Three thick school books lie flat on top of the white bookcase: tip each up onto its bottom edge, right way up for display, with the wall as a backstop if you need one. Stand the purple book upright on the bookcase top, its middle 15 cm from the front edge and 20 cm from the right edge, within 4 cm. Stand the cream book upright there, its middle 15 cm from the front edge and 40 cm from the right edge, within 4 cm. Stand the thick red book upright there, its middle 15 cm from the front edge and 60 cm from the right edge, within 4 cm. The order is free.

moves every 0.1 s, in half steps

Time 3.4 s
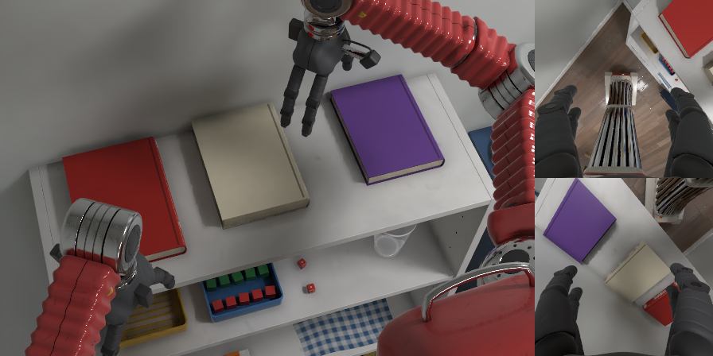C557 R524763461500600500452500412126t518426647i518574647m482574647r482426647e596738443 L456764364500600500548500588126t518574647i518426647m482426647r482574647e441726286

R503498499 L503498499
Rt500498499i500503499m500503499r500497499
Rt500490495i500510495m500510495r500490495
Rt500481488i500520489m500520489r500480489
Rt500477483i500524484m500524484r500476484
Rt500481485i500519486m500519486r500481486
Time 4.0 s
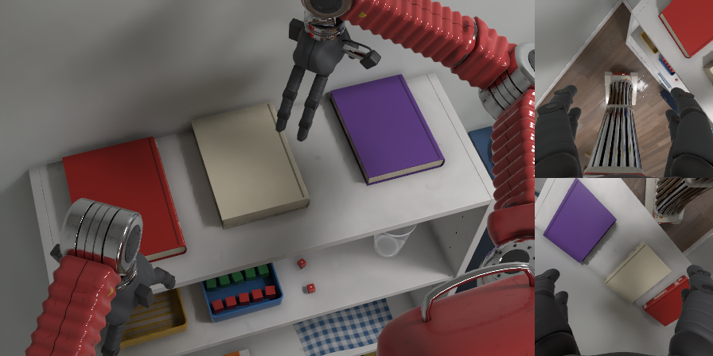C557 R524763461500600500452500412126t518404632i518595635m482595635r482405635e596738443 L456764364501600500548500588126t518574647i518426647m482426647r482574647e441726286

Rt500491491i500511491m500511491r500489491
hold
hold
R501498498499500502500 L501496496
R498500499496500511500 L499496483e492488480
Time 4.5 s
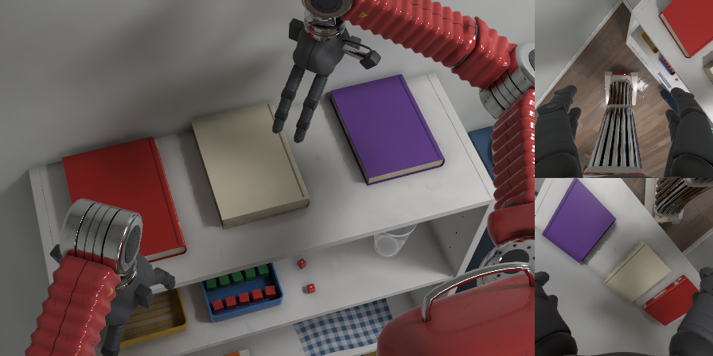C557 R524764461500600500452500412126t518400627i518602629m482602629r482398629e597738443 L456764364501600500548500588126t518574647i518426647m482426647r482574647e441726286

R494502498493500521500 L497496470e487476468
R493504496491500529500 L498496461e485472457
R491508495487500534500 L498498460e486472458
R490506497486502536500 L497498463e489482463
R489508496488502538500 L497498463
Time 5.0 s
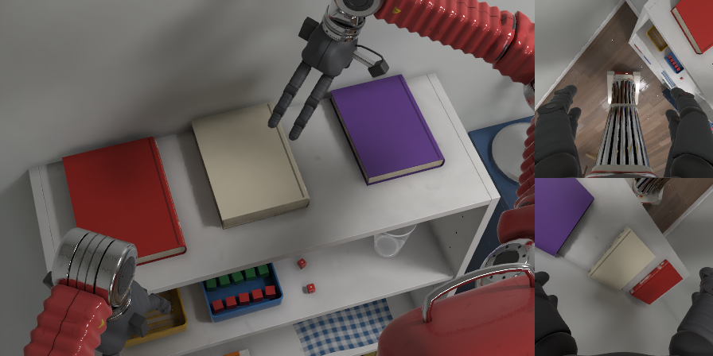C557 R520766460474596490454479414126t518400627i518602629m482602629r482398629e610731440 L455764355500600500548500588126t518574647i518426647m482426647r482574647e437719276

R487504494490502539500 L497496463
R486506491490504537500e550432474 L496498461
R487506489490504539500e542444474 L496498461
R485506489490506539500 L497498463
R485506489492508537500 L497498463
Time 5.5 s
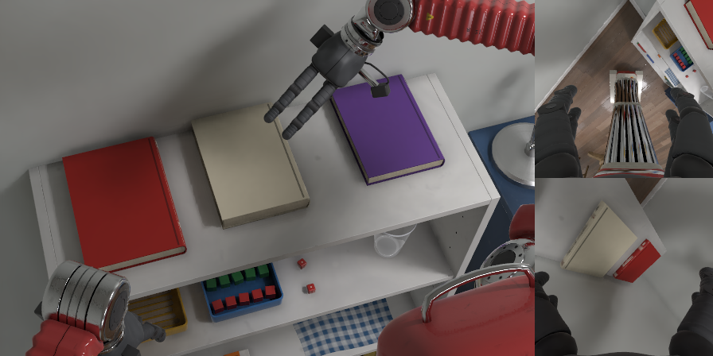C557 R514768457440578483464454419126t518400627i518602629m482602629r482398629e623715433 L454764344500600500548500588126t518574647i518426647m482426647r482574647e435720266

R483506486494508538500 L496498461
R483506480494510538500 L498496461
R482506477495512536500 L497496463
R482506477497514535500 L497498463
R479504474499516535500 L497498463
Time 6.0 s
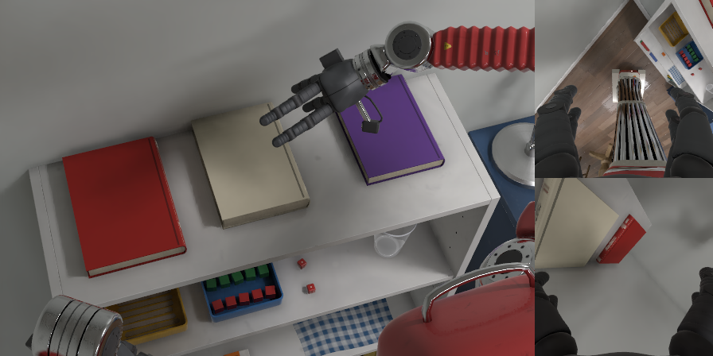C557 R509770452416553488473440424126t518400627i518602629m482602629r482398629e630712429 L453764334500600500548500588126t518574647i518426647m482426647r482574647e434721256

R472504470500520534500 L495498463
R463506465501524530500 L495498463
R442512464503528522500 L495498463
R424516469504530514500 L497498465
R426516476503526505500 L499498479
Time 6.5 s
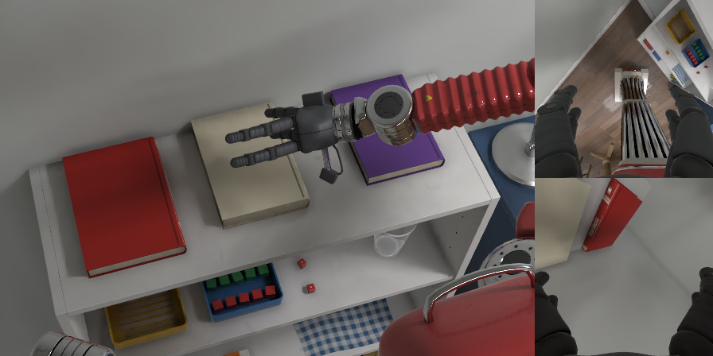C557 R493773443407534510469436430126t518400627i518602629m482602629r482398629e626721432 L451764324500600500548500588126t518574647i518426647m482426647r482574647e433722246

R435514485501520498500
R444514490502516494500
R437516494502516488500e434566529
R420518495502520482500e404572530
R403522494502520475500e379574528
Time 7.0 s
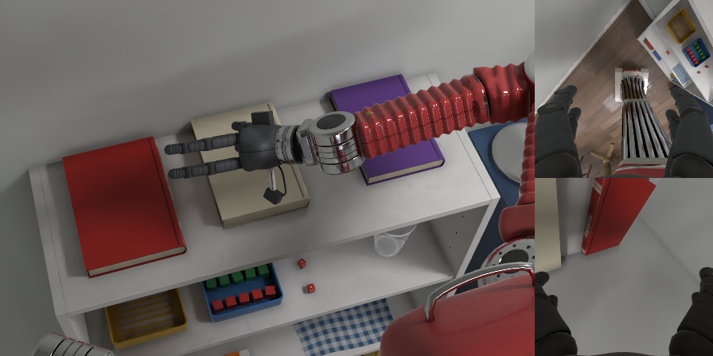C557 R474778442414544526451441436126t518400627i518602629m482602629r482398629e608735440 L452764324500600500548500588126t518574647i518426647m482426647r482574647e434721245

R401528495500520468500
R406526497498518466500
R417524496497516465500
R430522496492516466500
R440520497490514467500
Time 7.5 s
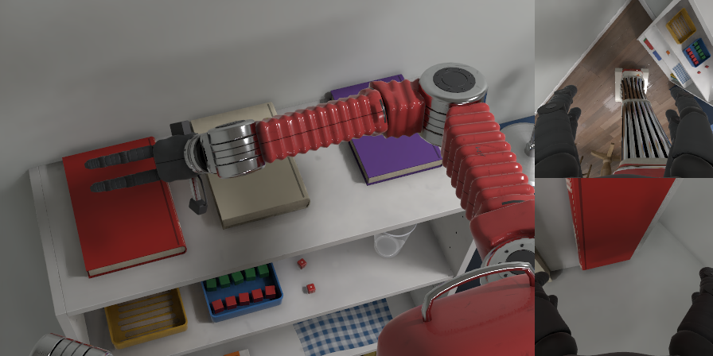C557 R453786442434567535428457446126t518400627i518602629m482602629r482398629e572748442 L451764324500600500548500588126t518574647i518426647m482426647r482574647e433721245

R449520496488512467500
R458520495485510468500
R468516496483510469500
R477514494481510469500
R481516494478508470500
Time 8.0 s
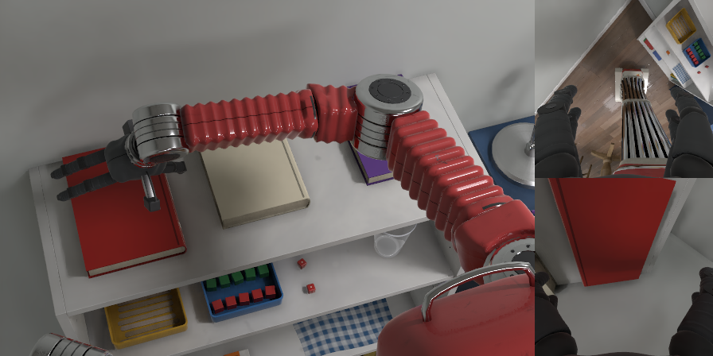C557 R443792440462588528412475459126t518400627i518602629m482602629r482398629e547747436 L451764324500600500548500588126t518574647i518426647m482426647r482574647e433721245

R487516494478508470500
R491514495478508472500
R496512492478508472500
R502512492477506474500
R504512493478506476500
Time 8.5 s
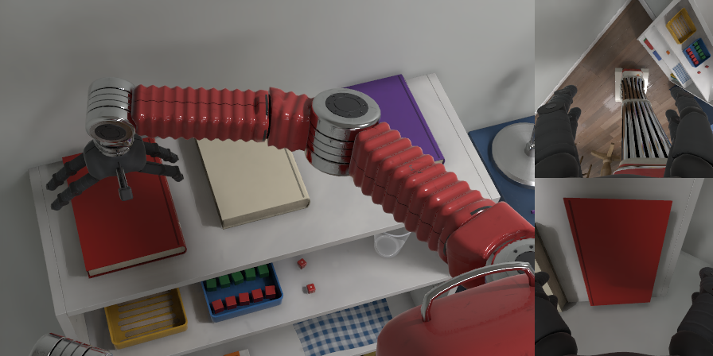C557 R442798438491599507405494469126t518400627i518602629m482602629r482398629e530745427 L451764324500600500548500588126t518574647i518426647m482426647r482574647e433721245

R506508496483504482500
R505502497489502488500
R505500497494502494500
hold
hold
hold
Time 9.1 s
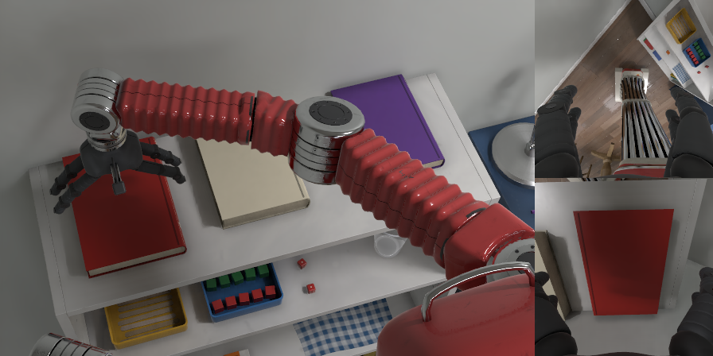C557 R443799437499600499404499472126t518400627i518602629m482602629r482398629e524743423 L451764324500600500548500588126t518574647i518426647m482426647r482574647e433721245

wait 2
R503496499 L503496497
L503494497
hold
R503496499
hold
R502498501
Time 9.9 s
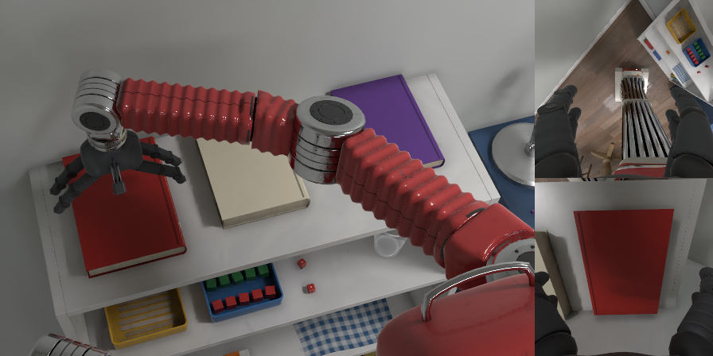C557 R443799437499600499404499472126t518400627i518602629m482602629r482398629e524743423 L451764324501600500548500588126t518574647i518426647m482426647r482574647e433721245

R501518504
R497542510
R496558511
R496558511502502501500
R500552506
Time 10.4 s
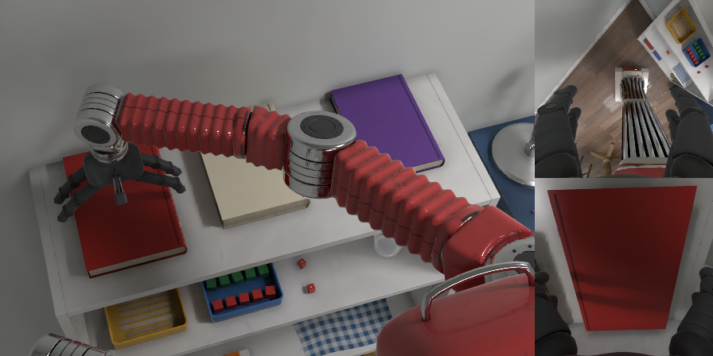C557 R442813440499600500404499472126t518400627i518602629m482602629r482398629e522748420 L451764324500600500548500588126t518574647i518426647m482426647r482574647e433721245

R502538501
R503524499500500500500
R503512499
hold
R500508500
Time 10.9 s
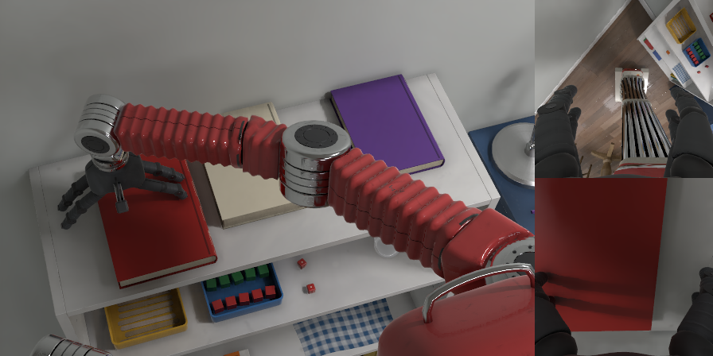C557 R442817440501600500404501473126t518399627i518602629m482602629r482396627e520750417 L452764323500600500548500588126t518574647i518426647m482426647r482574647e434721245

Rr500502502
Rr500503502
R498504499
R502488501r500504503e517494518
R506468500498498506500
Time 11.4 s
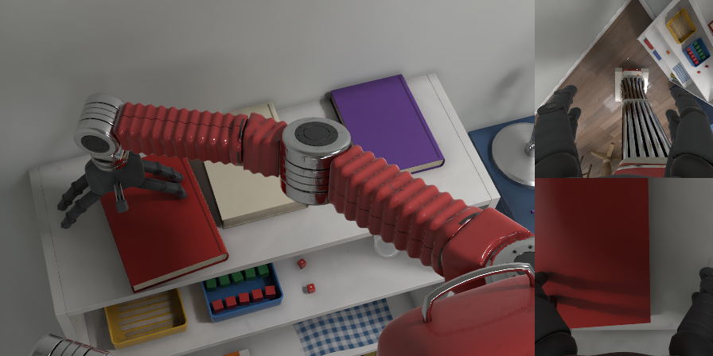C557 R442815440501600500404501472126t518400627i518602629m482602629r482399629e520749418 L451764324501600500548500588126t518574647i518426647m482426647r482574647e433721245

R521452500499494504500
R537444495499490504500r500499500
R546456494499488502500r500498499
R550470495500488500500
R539484498498490499500
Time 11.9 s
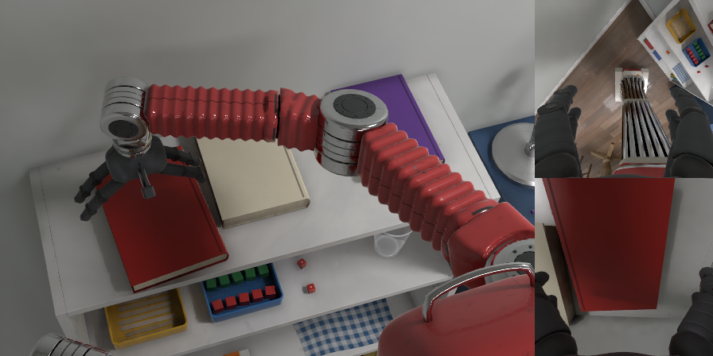C557 R452805439499600501407499463126t518400627i518602629m482602629r482397629e533747429 L452764324501600500548500588126t518574647i518426647m482426647r482574647e434721245

R521492499498494499500
R511496497
hold
hold
hold
R501520511500502500500t500502502i500497502m500497502r500503502
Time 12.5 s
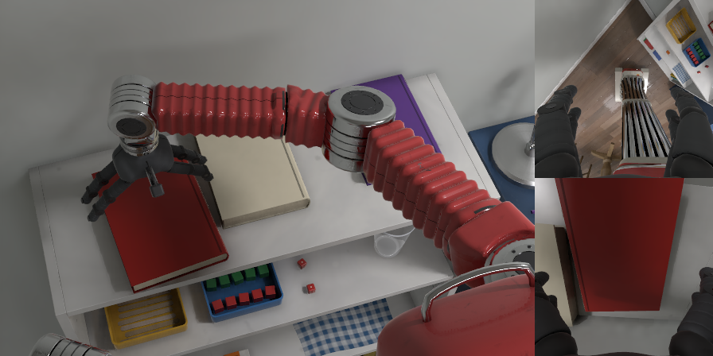C557 R454805439499600500408499462126t518400627i518602629m482602629r482397629e536747431 L451764324500600500548500588126t518574647i518426647m482426647r482574647e434721245

R501542521t500503503i500496503m500496503r500504503
R501546515500502500500t500507505i500490507m500490507r500510507
R501536504t500501500i500499500m500499500r500501500
R503528499t500499499
R503518499i500504497m500504497
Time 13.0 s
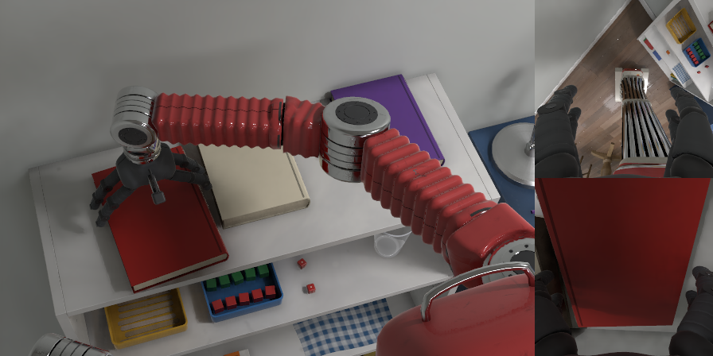C557 R454815442500600500407500463126t518404630i518596633m482596633r482404633e535752429 L451764324500600500548500588126t518574647i518426647m482426647r482574647e434721245

R502512501
R502508501
Rt500498499
hold
hold
Rt500503502i500496502m500496502r500504502
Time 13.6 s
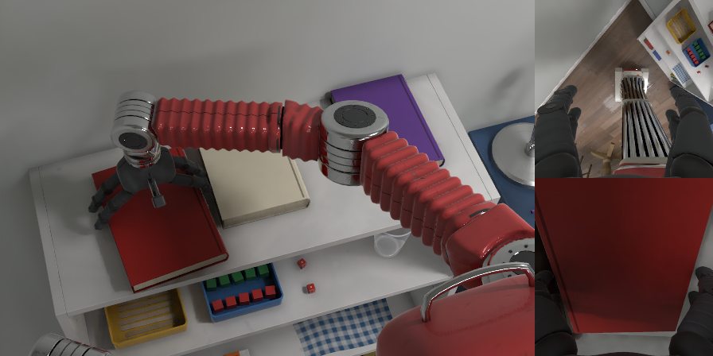C557 R454818442500600500407500463126t518403630i518598631m482598631r482402631e535753428 L451764324501600500548500588126t518574647i518426647m482426647r482574647e434721245

Rt500505504i500494503m500494503r500506503
Rt500505504i500494503m500494503r500499500
Rt500504504i500495504m500495504r500498499
Rt500503502i500494504m500494504r500509506
Rt500512506i500481509m500481509r500522511
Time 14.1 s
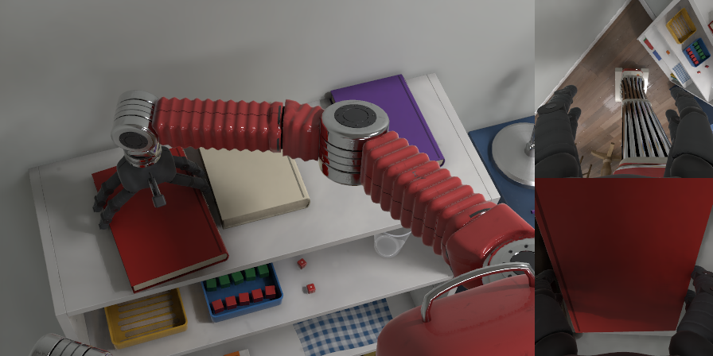C557 R454817442500600500407500463126t518406633i518592635m482592635r482404633e535752428 L451764324500600500548500588126t518574647i518426647m482426647r482574647e434721245

Rt500521509i500469512m500469512r500534514
Rt500522510i500466513m500466513r500535515
Rr500534514
hold
Rm500467512
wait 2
R502486494509500505500
R503470490518500508500
R504450489526502511500
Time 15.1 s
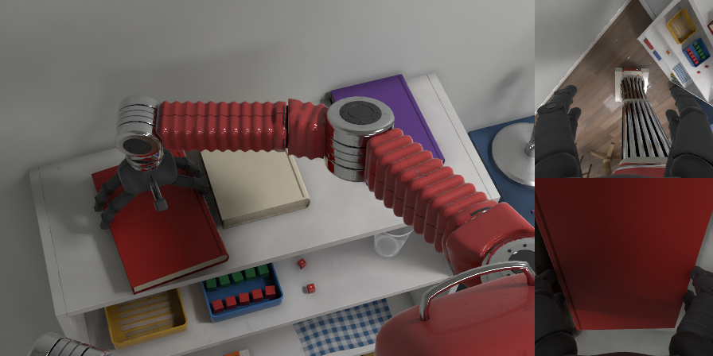C557 R454817442498600504407499463126t518408634i518590636m482590636r482407634e538752430 L451764324501600500548500588126t518574647i518426647m482426647r482574647e434721245

R502440486532504512500e525476521
R502438488536504514500
R499442491536504514500
R495450496534506513500
R494450500534506511500
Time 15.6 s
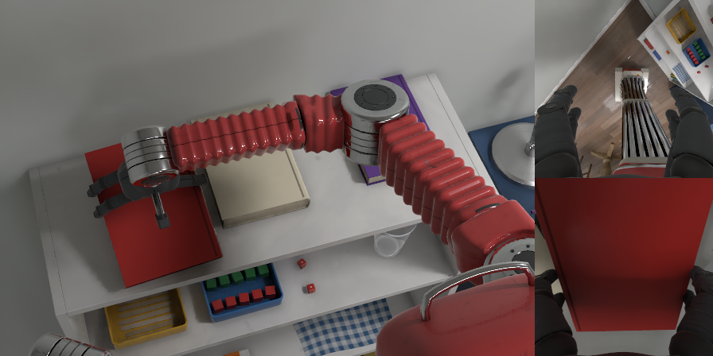C557 R453802441486591538406499467126t519408634i518590636m482590636r482407634e542748434 L451764324501600500548500588126t518574647i518426647m482426647r482574647e434721245

R494452500534504511500
R494456500534504511500
R494460504534504511500
R494462506534504511500
R496466505535502509500
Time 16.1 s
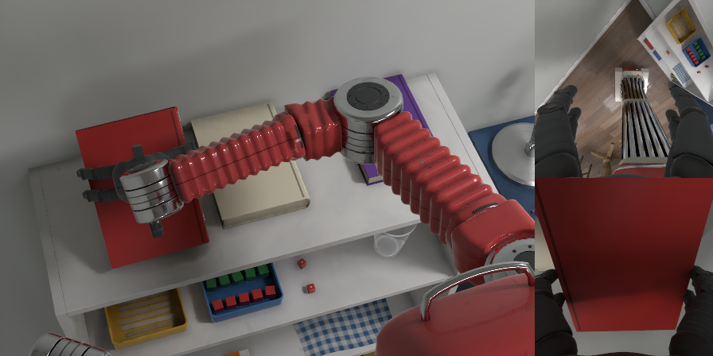C557 R451793443480574564405499470126t519408634i518590636m482590636r482407634e540746433 L451764324501600500548500588126t518574647i518426647m482426647r482574647e434721245

R498468506535502509500
R501470504537500510500
R501474503537500510500
R503478499536500512500
R502480494534500511500
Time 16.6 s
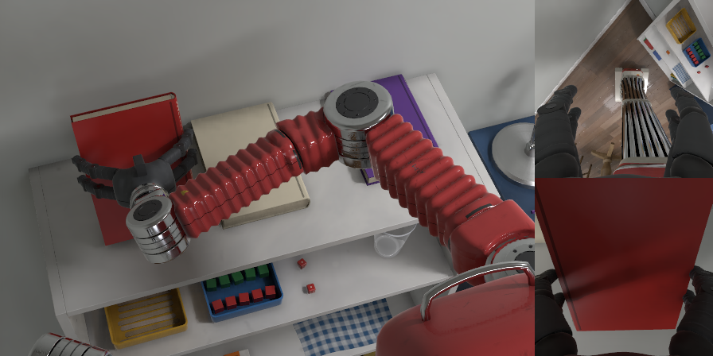C557 R450785445474543586404500471126t519408634i518590636m482590636r482407634e537747431 L451764324501600500548500588126t518574647i518426647m482426647r482574647e434721245

R506484489535500509500e484502491
R507488485537500510500
R509492480536500512500
R509496473534500511500
R509500471531500508500
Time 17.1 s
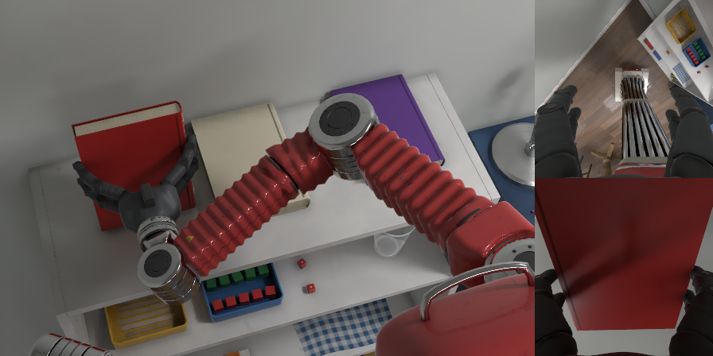C557 R451783442471509595404500471126t519408634i518590636m482590636r482407634e533750428 L451764324501600500548500588126t518574647i518426647m482426647r482574647e434721245

R509502471525500506500t499522510i500468512m500468512
R508506482515500505500
R504512493
R504508499
hold
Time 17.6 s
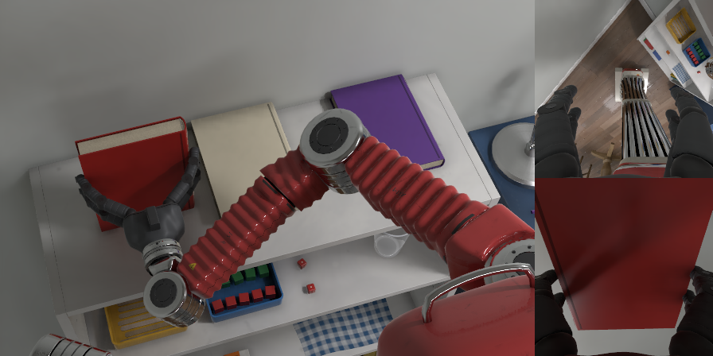C557 R452785438471496596404500471126t518408634i518590636m482590636r482407634e531753425 L452764324500600500548500588126t518574647i518426647m482426647r482574647e434721245

hold
hold
R504508499t500516508i500476510m500476510r500524511
Rt500505503i500492504m500492504r500508504
Rt500499500i500501500m500501500r500499500
Rt500499499r500499500
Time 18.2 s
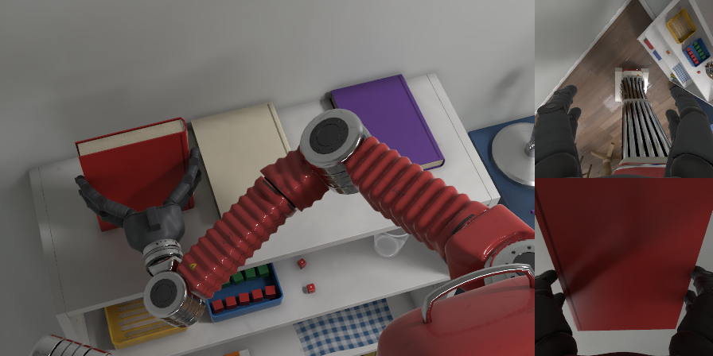C557 R452785438471497596404500471126t518407633i518592635m482592635r482406634e531754425 L452764323500600500548500588126t518574647i518426647m482426647r482574647e434721245

R502508501i500500501m500501500r500499499
Rt500499499i500500499r500499499
R503500499t500497497i500502498m500502498r500496498
Rt500493494i500509494m500508495r500491494
Ri500512492m500509494
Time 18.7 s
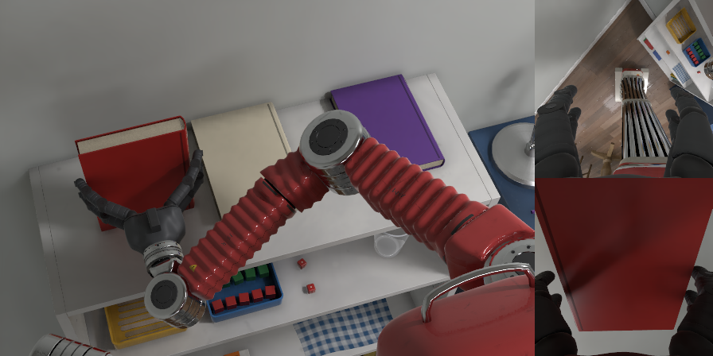C557 R452786438471497596404500471126t518404631i518593634m482594634r482403632e531754425 L451764324500600500548500588126t518574647i518426647m482426647r482574647e434721245

Rt501496497i500509494r500496497
Ri500503498
hold
R503496497
R506496483490500497500
R510494470479500493500
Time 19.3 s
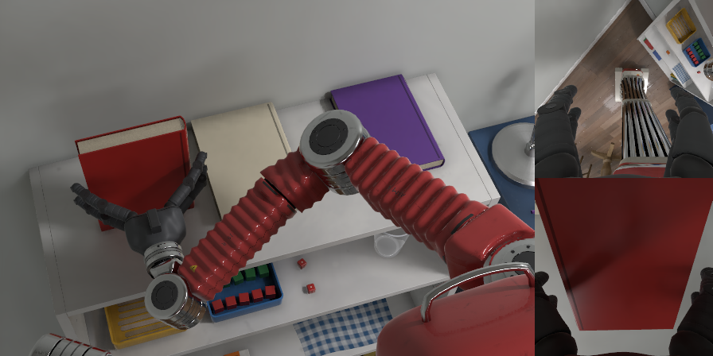C557 R452786437471498596404501471126t519399627i518603628m482601629r482398629e531754425 L451764324500600500548500588126t518574647i518426647m482426647r482574647e434721245

R516492463471502493500
R524494466467502491500
R540496479468500489500e529490522
R556498495466500489500e546484534
R565500507465500491500
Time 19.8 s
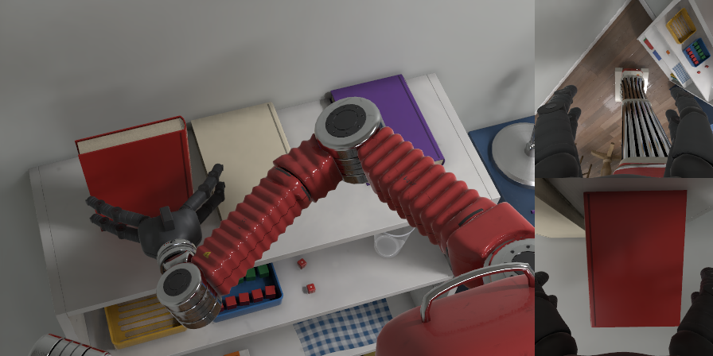C557 R459786430472528592404501471126t519399627i518603628m482601629r482398629e537752430 L451764324501600500548500588126t518574647i518426647m482426647r482574647e434721245

R572500511465500491500
R577502515465502491500
R579502515465502491500
R580502518466500489500
R584504519464500488500
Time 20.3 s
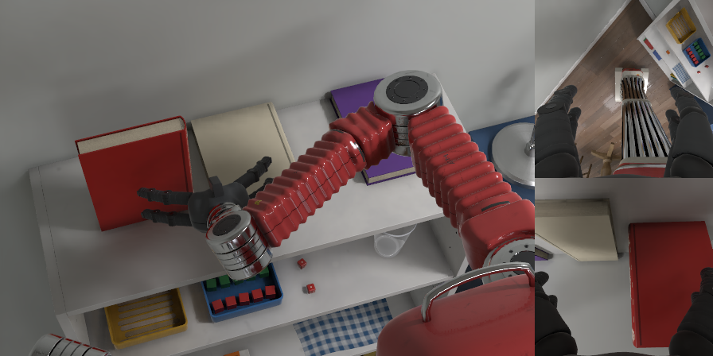C557 R481789433477561576404500471126t519399627i518603628m482601629r482398629e559748440 L451764324501600500548500588126t518574647i518426647m482426647r482574647e433721245

R588504520464502488500
R587504522465502491500
R582506527465500491500
R570510531466500489500
R550510539464500488500
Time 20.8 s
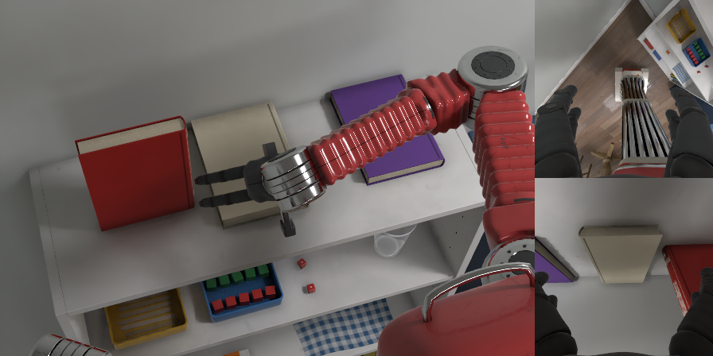C557 R504792439484584552404500471126t519399627i518603628m482601629r482398629e587740444 L452764324501600500548500588126t518574647i518426647m482426647r482574647e433721245

R529512547463502490500
R512514554465502491500
R502516559465500491500
R493516561465500491500
R486518563466500489500e469498505
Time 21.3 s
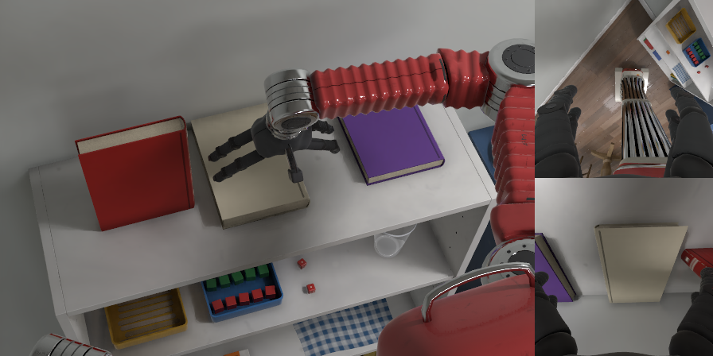C557 R507797453493598521404499472126t519399627i518603628m482601629r482398629e593737443 L452764324500600500548500588126t518574647i518426647m482426647r482574647e433721245

R481516559470500490500e456504505
R481512553475500492500
R486510536482500496500
R491504520490500499500
hold
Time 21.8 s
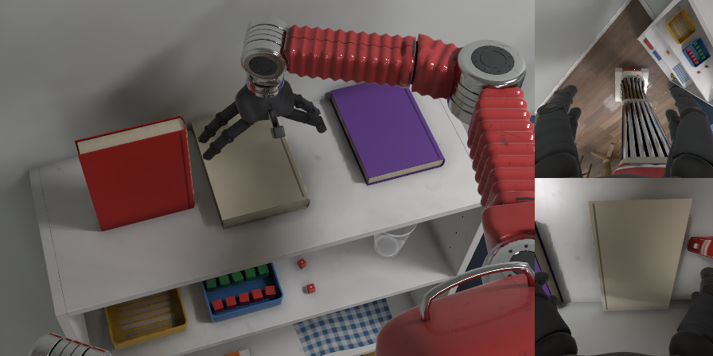C557 R503801464499600500404499472126t519399627i518603628m482601629r482398629e583739444 L451764324500600500548500588126t518574647i518426647m482426647r482574647e434721245

hold
hold
R502498501
R499502502t500502502i500498502m500498502r500502502
R484516503i500497502
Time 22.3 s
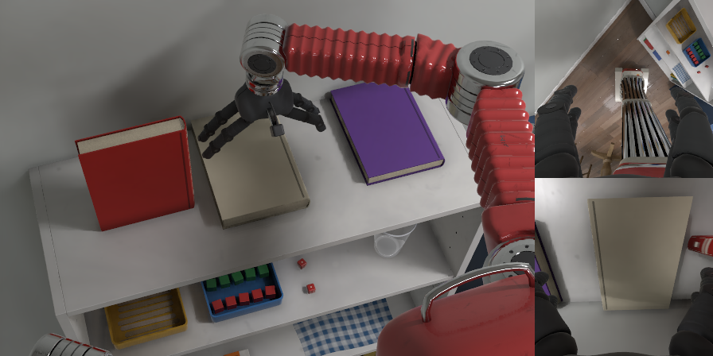C557 R502801465499600500404499472126t519400627i518602629m482601629r482398629e582739444 L451764324500600500548500588126t518574647i518426647m482426647r482574647e434721245

R468532502t500507505i500489508m500489508r500511508
R467544504t500502501i500497501m500498501r500502501
R475548505t500505503i500494504m500494504r500506504
R489544503t500498499i500503498m500504497r500497498
R498534499r500498498
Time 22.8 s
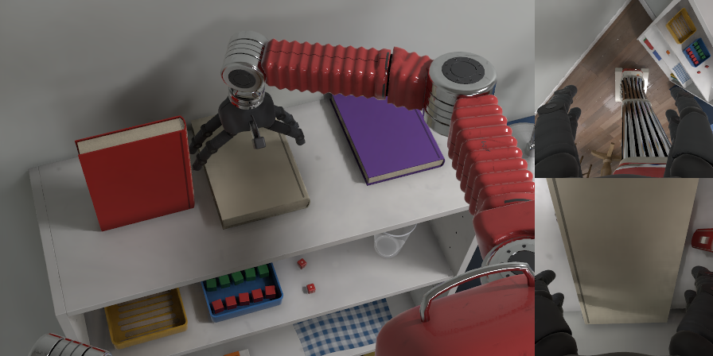C557 R495812466499600499404499472126t519405631i518595634m482595634r482405634e574744443 L451764324501600500548500588126t518574647i518426647m482426647r482574647e434721245

R503522499
R503510499
hold
hold
hold
Rt500504504i500498501m500498501r500504502
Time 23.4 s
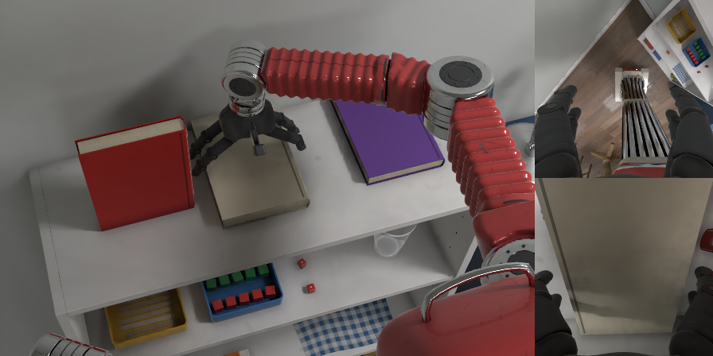C557 R495816466499600500404499472126t519403630i518598632m482598632r482402632e574745443 L451764324500600500548500588126t518574647i518426647m482426647r482574647e434721245

Rt500506505i500496502m500496502r500506503
Rt500506505m500496502r500506503
Rt500506505i500496502m500496502r500505504
Rt500505504i500496502m500496502r500505504
Rt500506504i500496503m500496503
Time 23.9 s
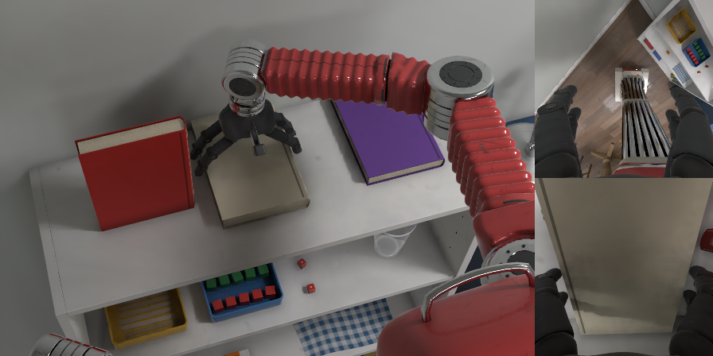C557 R495816466499600500404499472126t519411637i518592635m482592635r482410636e574745443 L451764324500600500548500588126t518574647i518426647m482426647r482574647e434721245

Rt500501500i500496503m500496503
Ri500494504m500494504r500501500
Ri500493505m500493505
Rt500504502i500493503m500494503r500507504
Rt500514507i500482508m500482508r500522510
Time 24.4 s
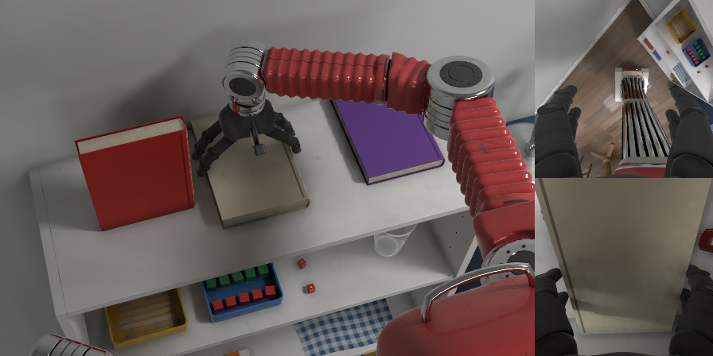C557 R495816466498600500404498472126t519412637i518587639m482587639r482411637e574745443 L451764324500600500548500588126t518574647i518426647m482426647r482574647e434721245

Rt500524510i500469510m500469510r500537513
R503494497504500499500t500526510i500464511m500464511r500541513
R502482494514500502500r500540512
R503466490523500507500i500464511r500539511
R507452485530500510500i500463511r500538511
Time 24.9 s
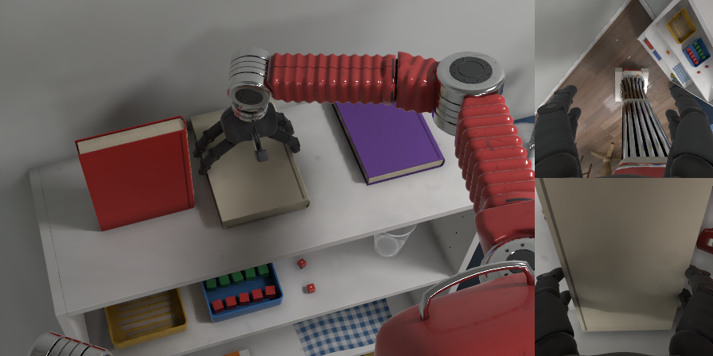C557 R496812465496599512404499472126t519415639i518586639m482586639r482414639e578744443 L451764324501600500548500588126t518574647i518426647m482426647r482574647e434721245

R507446484537500510500
R507448484537500510500
R506454487534500511500
R508458490536500512500
R509462490535500509500
